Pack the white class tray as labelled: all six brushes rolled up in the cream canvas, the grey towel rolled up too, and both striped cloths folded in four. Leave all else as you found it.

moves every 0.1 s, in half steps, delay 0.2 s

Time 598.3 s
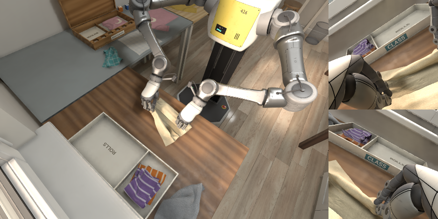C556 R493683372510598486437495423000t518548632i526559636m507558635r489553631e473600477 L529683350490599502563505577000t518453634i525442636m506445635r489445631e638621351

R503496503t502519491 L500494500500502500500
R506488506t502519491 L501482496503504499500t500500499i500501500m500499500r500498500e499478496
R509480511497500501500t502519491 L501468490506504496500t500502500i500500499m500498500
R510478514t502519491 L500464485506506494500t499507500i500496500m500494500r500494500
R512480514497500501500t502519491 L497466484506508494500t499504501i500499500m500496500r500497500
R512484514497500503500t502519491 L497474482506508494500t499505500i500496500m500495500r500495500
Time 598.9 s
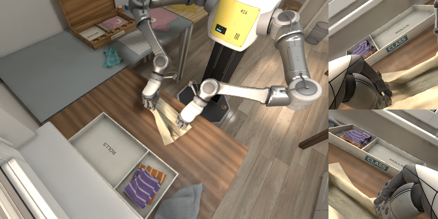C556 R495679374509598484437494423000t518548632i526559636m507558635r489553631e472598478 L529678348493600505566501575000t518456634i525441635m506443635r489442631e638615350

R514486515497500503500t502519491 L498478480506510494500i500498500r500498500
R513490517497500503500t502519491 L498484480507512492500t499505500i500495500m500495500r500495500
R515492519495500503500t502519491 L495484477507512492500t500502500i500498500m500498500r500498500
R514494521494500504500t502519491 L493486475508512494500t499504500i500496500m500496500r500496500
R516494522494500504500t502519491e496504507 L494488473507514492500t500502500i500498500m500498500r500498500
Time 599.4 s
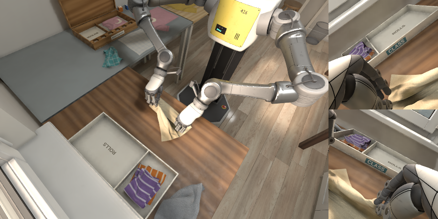C556 R498676378507598481437489423000t518548632i526559636m507558635r489553631e470599482 L528673342501599512573491568010t516463634i525436635m506436635r489436631e636608350

R517496520494500506500t502519491e497504503 L493492475505514491500t499505500i500495500m500495500r500495500
R517498520494500506500t502519491 L492494479506514494500t500502500i500498500m500498500r500498500
R514500521494500504500t502519491 L493498483506512494500t499505500i500496500m500496500r500496500
R515500519494500504500t502519491 L494496486504510493500t500502500i500498500m500498500r500498500
R515506519494500506500t502519491 L495500488503510490500t499505500i500495500m500495500r500495500
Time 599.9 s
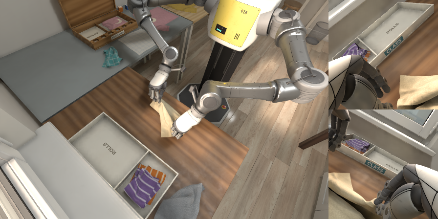C556 R502675383501597475438481424000t518548632i526559636m507558635r489553631e469600484 L526671336510598518580481557020t516467634i525431635m506431635r489431631e631604350

R515510519492500506500t502519491 L495502490505510491500t500502500i500498500m500498500r500498500
R515512519492500506500t502519491 L494504492504508493500t499504500i500496500m500496500r500496500
R513512517494500506500t502519491 L496502492502506494500t499506500i500494500m500494500r500494500
R509506511497500503500t502519491 L499500497501504496500t499506500r500494500e481494506
Rt502519491 Le484494503
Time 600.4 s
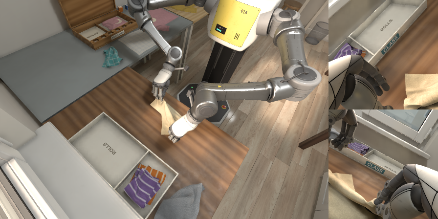C556 R505678387496595469439473426000t518548632i526558636m507557635r489553631e469607486 L525672333519596521583473549032t515473634i525425635m506425635r489424631e624603352

Rt502520491
Rt502520491
Rt502520491
Rt502520491
Rt502520491 L495504515498508499500t499503500i500496500m500496500r500497500
Rt502520491 L486512536497522497500t500501500i500499500m500499500r500499500
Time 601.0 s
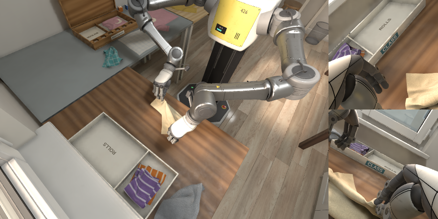C556 R505678388496595468439473426000t518548633i526558636m507558635r489553631e469607487 L525672333519596521583472549039t514477634i525422635m506422635r489421631e623602352

Rt502520491 L480518548496530494500t500503500i500497500m500497500r500497500
Rt502520491 L480518548496530494500t500501500i500499500m500499500r500499500
Rt502520491 L483518545495528496500t499504500i500497500m500497500r500497500
Rt502520491 L485518539494526498500t500501500
Rt502520491r500499500 L487518534496522499500t499503500i500497500m500497500r500497500
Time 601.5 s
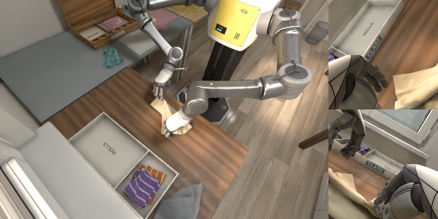C556 R505678388496595468439473426000t518548633i526559636m507558635r489553631e469607487 L521677342527595513590470531045t514480634i525419635m507418635r489418631e617604354

Rt502520491 L491518529497520497500t500501500i500499500m500499500r500499500
Rt502520491 L493518523499516497500t499503500i500497500m500497500r500497500
Rt502520491 L495516515498512499500t499506500i500494500m500494500r500494500
Rt502520491 L499516508500508500500t499508500i500492500m500492500r500492500
Rt502520491 L503516505500506500500
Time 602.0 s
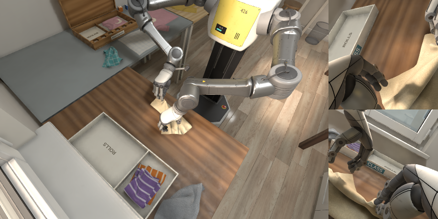C556 R505678388496595468439473426000t518548633i526559636m507558635r489552631e469607487 L517682349531595505594469514053t513483634i525415635m507414635r489414631e613607356

Rt502520491 L501516503
Rt502520491 L501516503499502502500
Rt502520491 L501516503499504502500t500501500
Rt502520491 L502516501
Rt502520491 L502510501
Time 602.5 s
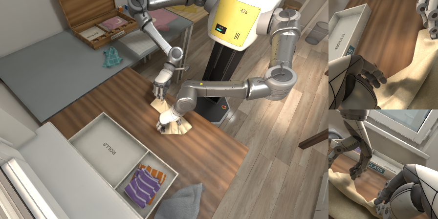C556 R505678388496595468439473426000t518548633i526559636m507558635r489552631e469607487 L517687350530595503595469510066t512490634i525408635m507408635r489407631e612611357

Rt502520491
Rt502520491 L502502501i499499500
Rt502520491
Rt502520491 Li499498500
Rt502520491
R497496495501500498500t502520491 Li500497500
R492492487503500497500t502520491
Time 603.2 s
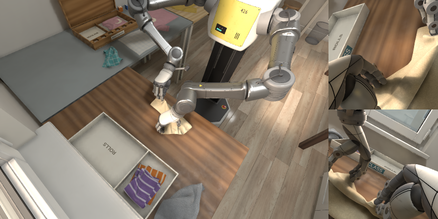C556 R505678388496595468439473426000t518548633i526559636m507558635r489552631e469607487 L517689350530595503595470509067t512491634i525409635m507408635r489407631e612612357

R488488484508500496500t502520491
R488488484508500494500t502520491e503472484 Li500496500
R488490484506500494500t502520491 Le489498503
R487490483506500496500t502520491
R487490483506500496500t502520491 Li500496500
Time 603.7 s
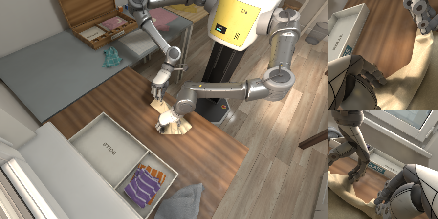C556 R503677384500596473438479425000t518548633i526559636m507558635r489552631e469602485 L517689350529596503595470509067t512491634i525409635m507408635r489407631e612611357

R488494486506500496500t502520491 L504502501
R488494484503500497500t502520491 L504502499
R488498484503500497500t502520491 L504502499501498498500
R488500484503500497500t502520491 L503502497501494498500
R488500484503500497500t502520491 L502502492500492500500
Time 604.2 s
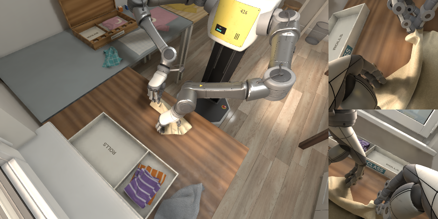C556 R499675380504597478437485424000t518548633i526559636m507558635r489552631e470599483 L517689350530595503595470509067t512491634i525407635m507408635r489407631e612611357

R488502484t502520491 L503502490498490499500
R490504484503500499500t502520491 L504502489498488499500i500497501
R488504486503500499500t502519491 L504502489500488500500
R488504486503500499500t502519491 L504504487500486500500
R490506484503500499500t502520491 L504504487500484500500
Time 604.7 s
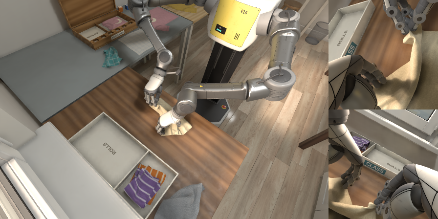C556 R496676375506598481437489423000t518548633i526559636m507558635r489552631e471599480 L517688348529596505594471517068t512491634i525407636m507408635r489407631e612611357

R490506484503500499500t502520491e508496482 L504504487500484500500
R490506486503500499500t502519491 L505504485498484499500i500498499
R489506488t502519491 L505504485498484499500
R491506489501502498500t502519491 L504504489500484500500
R493504489t502519491 L503502490500484500500
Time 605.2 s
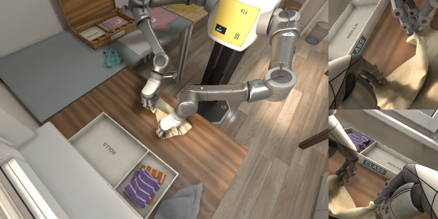C556 R492679371508598483437492423000t518548633i526559636m507558635r489552631e473598477 L517689344526596509591472530068t512491634i525407636m507408635r489407631e613612356

R494506492t502519491 L504502489498486499500
R494506492502500501500t502519491 L503502490498486499500
R494506492t502519491 L503502490500486500500
R494506492500500500500t502519491 L503502490500488500500i499498500
R494508494t502519491 L503502490498488499500
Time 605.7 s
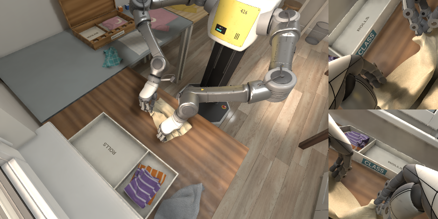C556 R490681368509598484436493423000t518548633i526559636m507558635r489552631e474599474 L517689341524596512587474542068t512491634i525407635m507408635r489407631e613612356

R494508494501500498500t502519491 L504502493497486501500
R496510494t502519491 L504502493499486502500
R497510495t502519491 L502502492500486500500
R496510494t502519491 L502502492498486499500
R496510494t502519491 L504502493498488499500
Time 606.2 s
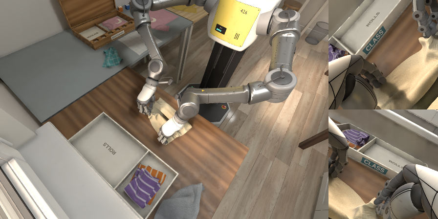C556 R488683366510598485436494423000t518548633i526559636m507558635r489552631e475602473 L517689338520597514582475552068t512491634i525407635m507408635r489407631e614613356

R495510496t502519491 L504502493499488502500
R497510497t502519491 L502502492499486502500
R499512496t502519491 L502502492500486500500i500498501e490500505
R499512497t502519491 L502502494498486499500
R498508499t502519491 L503504497498490499500
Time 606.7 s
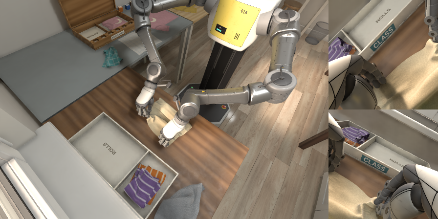C556 R487687364510598485436494423000t518548633i526559636m507558635r489552631e475604472 L517689336517597515576477561068t512491634i525407635m507408635r489407631e614613356

Rt502519491 Li500498500
Rt502519491 L504504499
Rt502519491
Rt502519491
Rt502519491 Li500497499
Rt502519491 L505504504500498500500
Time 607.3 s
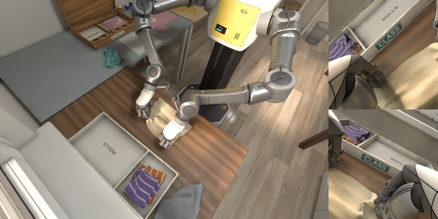C556 R486688364510598485436494423000t518548633i526559636m507558635r489552631e476605472 L517689335516598515572478565067t512491634i525408636m507408635r489407631e614613356

Rt502519491 L510504509497498503500
Rt502519491 L512506514494496506500
Rt502519491 L512506514494496506500
Rt502519491 L510506514494496506500i500501500
Rt502519491 L508506513494496506500i500502501
Rt502519491 L507506511493496508500i500503501
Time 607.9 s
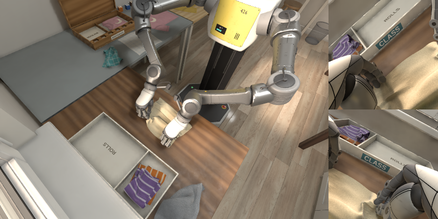C556 R487688364510598485436494423000t518548633i526559636m507558635r489552631e475605472 L518690337511599510572485568069t512491634i525404635m507407635r489407631e619615355

Rt502519491 L506506508493496508500
Rt502519491 L506506508494496506500i500503500
Rt502519491 L504506508494496506500i500503500m500500501
Rt502519491 L503504505494496504500t500499500m500501500
Rt502519491 L503504505t500495500r500504500
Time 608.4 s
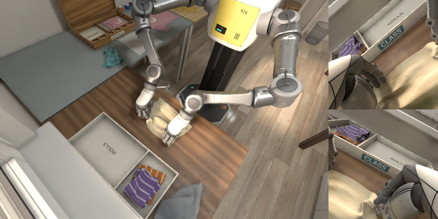C556 R486688364510598485436494423000t518548633i526559636m507558635r489552631e476605472 L519691339503600503570496571068t512491634i525406635m507407635r489407631e624619354

Rt502519491 Lt501488500i500504500m500504500r500505500
Rt502519491 L503502505503498499500t501481498i499509499m500506499r500505500
Rt502519491 Lt501476496i499515499m500509499r500504500
Rt502519491 Lt501484497m500509499r500506500
Rt502519491 L501502503t499494499i500508499m500508500r500509500
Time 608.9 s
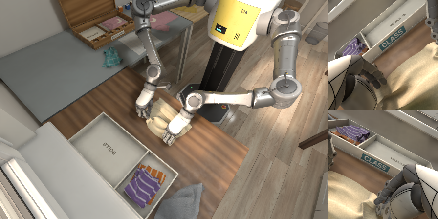C556 R486688364510598485436494423000t518548633i526559636m507558635r489552631e476605472 L519692339501600501568498573047t514476633i524413635m507412634r489412631e624620354

Rt502519491 Lt498502501i500504500m500506501r500509500
Rt502519491 L501500503500498500500t498504501i500502500
Rt502519491 Lt498507502i501498501m500500501r500501500
Rt502519491 Lt498511502i501495501m500497501r500496500
Rt502519491 Lt498511502m500496501r500495500
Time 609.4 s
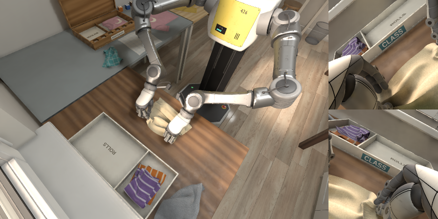C556 R486688364510598485436494423000t518548633i526559636m507558635r489552631e476605472 L519692339501600501568498574029t516468632i524424634m507422635r489423631e624620354

Rt502519491 L501502503i500495501m500496501r500496500
Rt502519491 L501502503t499503500i500496501m500496501
Rt502519491 Li500496500
Rt502519491 Lm500497500
Rt502519491 Li501497500m500497500
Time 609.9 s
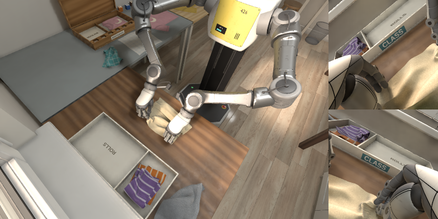C556 R486688364510598485436494423000t518548633i526559636m507558635r489552631e476605472 L519691340501600501568498574045t514480634i525419635m506419635r489418631e624620354

Rt502519491
Rt502519491
Rt502519491
Rt502519491 Lm500499501
Rt502519491 Li500498501
Rt502519491
Rt502519491 Lt500498500i500502500m500502500r500502500
Rt502519491 L500504500t501492499i500504500r500505500
Rt502519491 L500504500500500500500t501483497i499509499m500505499r500505500e491496501
Rt502519491 L500502500t502475493i499514497m500507498r500504500e491498501
Rt502519491 L500502500t502478494i499514497m500508499r500504500e491504503
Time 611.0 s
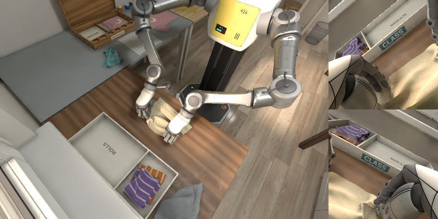C556 R486688364510598485436494423000t518548633i526559636m507558635r489552631e476605472 L518691339501600501568499574039t514475634i525420635m506419635r489421631e623620354

Rt502519491 L500502500500500500500t500487496i499510498m500507499r500505500e491504503
Rt502519491 L500500500t499493499i499506499m500506500r500506500
Rt502519491 Lt498500501i500503500r500505500
Rt502519491 L498498499497500501500t498501501m500503500r500505500
Rt502519491 Lt498503502m500502501r500504500
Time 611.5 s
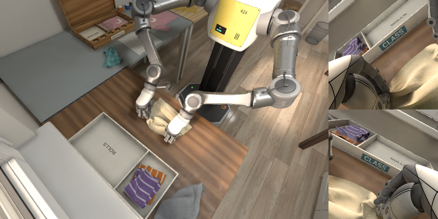C556 R486688364510598485436494423000t518548633i526559636m507558635r489552631e475605472 L518692339500600501568499574001t519451628i523436633m506430633r489429631e623620354

Rt502519491 L498500499t498501501i500501500r500503500
Rt502519491 Lt498501501m500501501r500503500
Rt502519491 L500500500t498502501i500499501
Rt502519491 Lt498505502i501498502m500499501r500502500
Rt502519491 Lt498506502i501497501
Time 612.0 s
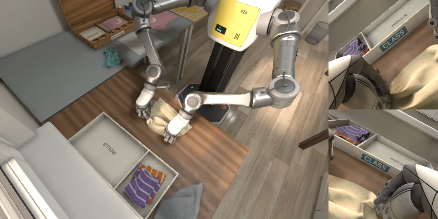C556 R486688364510598485436494423000t518548633i526559636m507558635r489552631e475605472 L517692338500600500568500574002t518454631i524437633m506434634r489435631e622620355

Rt502519491 Li501497501r500502500
Rt502519491 Lt499504501i500497501
Rt502519491
Rt502519491 Lt499503501i500497501
Rt502519491 Lm500499501
Rt502519491 L504500501497500503500t500495499i500501500m500501500
Rt502519491 L503500503494500504500t501485495i499507498m500504499
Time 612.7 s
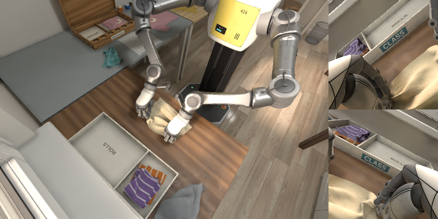C556 R486688364510598485436494423000t518548633i526559636m507558635r489552631e476605472 L517692338500600500568500574010t517461633i524436634m506434634r489437631e622620355

Rt502519491 L503502503496500505500t502476490i499513495m500506497
Rt502519491 L501500503t501481492i499511496m500506498r500501500
Rt502519491 Lt501484493
Rt502519491 Lt501484493r500501500
Rt502519491 Lt501484492i498512496m500503499r500502500
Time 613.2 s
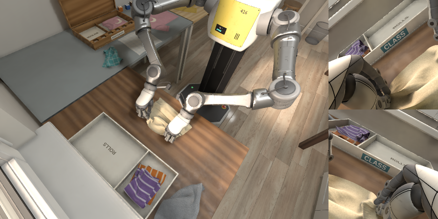C556 R487688364510598485436494423000t518548633i526559636m507558635r489552631e475605472 L517692338497600497568504574000t518452631i525438634m506440632r489438631e624622354

Rt502519491 Lt501484492
Rt502519491 Lt501483492
Rt502519491 Lt501483492i498513495r500501500
Rt502519491 Lt501483492m500503499
Rt502519491 Lt501483492r500501500
Rt502519491 Lt501482492
Rt502519491 Lt501482492
Rt502520490i495483493 Lt501482492
R501498503502500501500t502522490m499493497 L502496501t501482492i498514495
R501494503502502501500t502522489i496482492 L502490501502502501500t501482492m499504499r500501500
R503492503t502522489 L503484499503502503500t501482491
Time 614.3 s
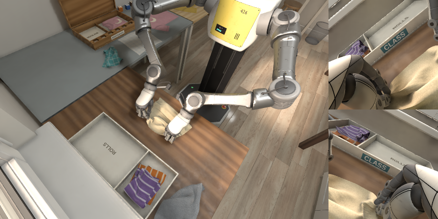C556 R486688364510598485436495423000t518548633i525559636m507558635r489552631e476605471 L517692338497600497568504574000t519451631i524438634m507440633r489441631e624621354

R505490504500504500500t502522489m500493496e504488493 L504482499503502503500t501481491i498515495
R505488504501504503500t502522489i493484493e506490489 L504482499503502503500t501481491r500501500
R505488504t502521490e504494495 L504482501503502503500t502481491m500504499
R504490506502502501500t502521490 L504482501503502503500t502480491i498515494r500501500
R506488508502504501500t502521490 L504482501503500503500t502480490m500504498r500501500
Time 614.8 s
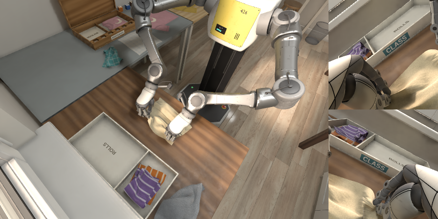C556 R487686365508599486434495425000t519549632i527558636m506558635r489552631e476603471 L518688338494600500569504572000t518452632i524439635m506442633r489443631e627619353

R509486511t502521490i495481492 L507482504503500503500t502479490i498516494m500505498
R510484514499504502500t502521490 L509482505503502503500t502479490r500501500
R512482514t502521490 L510482507503502503500t502479490
R512482514502502501500t502521490 L510480507503502503500t502479490
R509488511502502501500t502521490 L507486504t502479490r500501500
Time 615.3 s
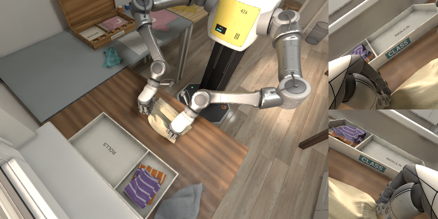C556 R489683367507599486432494427000t518549632i521562637m506557635r489552631e475600472 L519683339491600504570504572000t518452632i525439635m506442634r489444631e630617352

Rt502521490 Lt502479490
R501498503t502521490 L501498503502500501500t502479490
Rt502521490 Lt502479490
Rt502521490 Lt502479490
Rt502521490 Lt502479490
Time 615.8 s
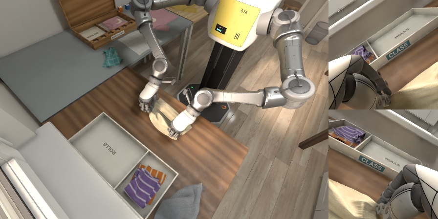C556 R490681368506599487431495428000t518549632i520562637m506557634r489552631e475599472 L520682339490599505570503571000t518452632i525439635m506442634r489445631e632616352

Rt502521490 Lt502479490
Rt502521490 Lt502479490
Rt502521490 Lt502479490
Rt502521490 Lt502479490
Rt502521490 Lt502479490
Rt502521490 Lt502479490
Rt502521490 Lt502479490
Rt502521490 Lt502479490
Rt502521490 Lt502479490
Rt502521490 Lt502479490
Rt502521490 Lt502479490
R503494505t502521490 L503494503t502479490
R506484514501502503500t502521490 L508482509t502479490
R509474524503504503500t502521490 L515470513497502501500t502478490
R514470528503504503500t502521490e499472504 L518468514t502478490
R515474526503504503500t502521490 L518474516500502500500t502478490
R513478523t502521490 L518478516500502500500t502479489i497517493m500506497
